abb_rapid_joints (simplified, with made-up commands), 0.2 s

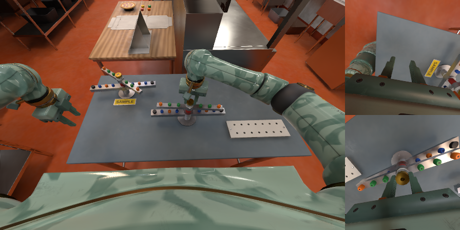R joints 65 25 -73 96 106 -120 118, 446 -96 160, 0 0 -100, 20 98 0, 33. L joints 19 72 -21 118 112 -115 -18, 350 396 188, 0 -2 -100, 100 1 0, 39. Torso joints 444. Base. Camera 101 -2 616, 51 -1 -86, -3 -100 0
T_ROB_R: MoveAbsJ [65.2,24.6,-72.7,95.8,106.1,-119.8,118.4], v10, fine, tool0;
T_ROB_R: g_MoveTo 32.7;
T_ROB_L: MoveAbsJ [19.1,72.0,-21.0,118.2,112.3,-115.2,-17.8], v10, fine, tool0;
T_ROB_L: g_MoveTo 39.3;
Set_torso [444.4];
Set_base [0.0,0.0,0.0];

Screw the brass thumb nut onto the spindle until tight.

T_ROB_R: MoveAbsJ [67.2,25.3,-75.9,96.0,105.2,-115.6,143.2], v80, fine, tool0;
T_ROB_R: g_MoveTo 23.2;
T_ROB_L: MoveAbsJ [19.3,71.9,-21.0,118.0,112.3,-115.3,-17.8], v10, fine, tool0;
